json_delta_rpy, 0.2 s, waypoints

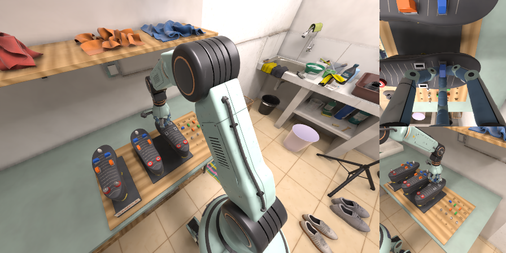R 517 -9 180, 0 5 -100, 86 -51 -3, 10, tips 0 -13 145, 11 6 145, -11 6 145. Base. Camera 35 163 714, 53 -40 -75, -60 -80 0

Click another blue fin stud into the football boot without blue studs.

{"arm": {"position": {"x": 0.0, "y": 0.0, "z": -6.0}, "grip": 0.00, "thumb": {"thumb_x": 0.0, "thumb_y": 12.6, "thumb_z": -6.4}, "index": {"index_x": -16.2, "index_y": -10.8, "index_z": -11.1}, "middle": {"middle_x": 14.2, "middle_y": -7.1, "middle_z": -8.2}}, "base": {"forward": 0.5, "left": 0.3, "turn_left": 0.0}}
